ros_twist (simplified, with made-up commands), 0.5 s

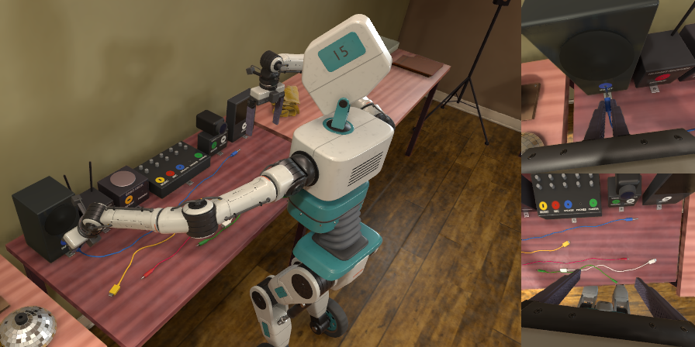R 371 26 298, 0 0 -100, 0 -100 0, 128. L 436 752 69, 52 11 -85, 20 -98 0, 13. Base. Camera -583 1074 1180, 52 -59 -61, -68 -72 11

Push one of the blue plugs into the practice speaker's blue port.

right_twist: {linear: {x: 0.000, y: 0.000, z: 0.000}, angular: {x: 0.00, y: 0.00, z: 0.00}}
right_gripper: {position: 0.128}
left_twist: {linear: {x: 0.024, y: 0.006, z: 0.001}, angular: {x: 0.00, y: 0.00, z: 0.00}}
left_gripper: {position: 0.000}
cmd_vel: {linear: {x: 0.000, y: 0.000}, angular: {z: 0.000}}
